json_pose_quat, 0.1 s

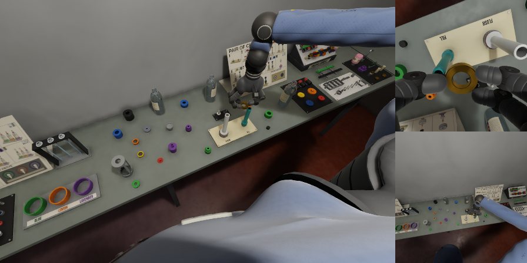R 600 -450 206, 0 -2 -100, 31 95 -2, 31, tips 0 -28 159, 15 26 161, -15 25 160. Base. Head -21 57. Camera 122 -35 890, 51 -19 -84, -36 -93 0
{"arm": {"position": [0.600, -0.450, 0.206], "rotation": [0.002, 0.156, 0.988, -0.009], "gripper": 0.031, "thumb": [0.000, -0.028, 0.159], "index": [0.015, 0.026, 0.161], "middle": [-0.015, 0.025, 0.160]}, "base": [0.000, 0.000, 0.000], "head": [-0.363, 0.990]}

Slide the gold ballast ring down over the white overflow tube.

{"arm": {"position": [0.607, -0.402, 0.218], "rotation": [0.001, 0.129, 0.992, -0.011], "gripper": 0.016, "thumb": [0.000, -0.020, 0.156], "index": [0.015, 0.018, 0.157], "middle": [-0.015, 0.019, 0.158]}, "head": [-0.360, 0.989]}
